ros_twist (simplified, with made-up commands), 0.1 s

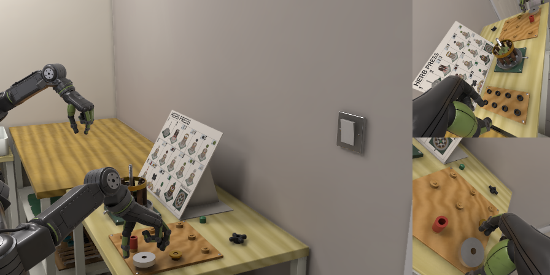R 376 -387 47, -1 0 -100, 100 0 -1, 78, tips 15 0 125, 24 93 126, 6 93 125, -10 40 66, -21 39 60. L 424 244 215, 0 0 -100, -64 77 0, 12, tips 15 -28 124, 15 -66 126, 7 -43 74, -10 -40 66, -21 -39 60. Base. Camera -75 -1425 614, 50 83 -24, 86 -52 0

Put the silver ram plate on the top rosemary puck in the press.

right_twist: {linear: {x: 0.003, y: -0.003, z: -0.059}, angular: {x: 0.00, y: 0.00, z: 0.00}}
right_gripper: {position: 0.074}
right_thumb: {thumb_x: -0.001, thumb_y: 0.035, thumb_z: 0.003}
right_index: {index_x: 0.000, index_y: -0.020, index_z: 0.000}
right_middle: {middle_x: 0.000, middle_y: -0.052, middle_z: 0.000}
right_ring: {ring_x: 0.000, ring_y: 0.000, ring_z: 0.000}
right_little: {little_x: 0.000, little_y: 0.000, little_z: 0.000}
left_twist: {linear: {x: 0.000, y: 0.000, z: 0.000}, angular: {x: 0.00, y: 0.00, z: 0.00}}
left_gripper: {position: 0.011}
left_thumb: {thumb_x: 0.000, thumb_y: 0.000, thumb_z: 0.000}
left_index: {index_x: 0.000, index_y: 0.000, index_z: 0.000}
left_middle: {middle_x: 0.000, middle_y: 0.000, middle_z: 0.000}
left_ring: {ring_x: 0.000, ring_y: 0.000, ring_z: 0.000}
left_little: {little_x: 0.000, little_y: 0.000, little_z: 0.000}
cmd_vel: {linear: {x: 0.000, y: 0.000}, angular: {z: 0.00}}
